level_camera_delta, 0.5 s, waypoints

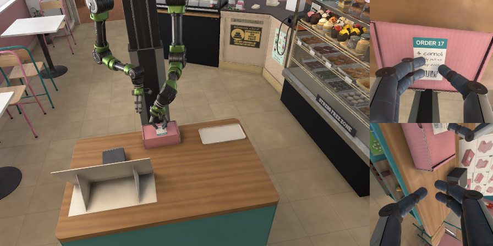R -328 984 1400, 2 67 -74, 1 -74 -67, 12, tips 0 -15 146, 12 14 147, -12 14 146. L -194 1017 1273, 1 100 -2, -98 1 -20, 21, tips 0 20 146, 12 -18 146, -12 -18 146. Base. Camera 1123, -3 62 79, 100 4 0

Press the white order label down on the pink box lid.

R482497501498500500501t500500500i500500500m500500500 L500513501500500500499t500500500i500500500m500499500 B500500500
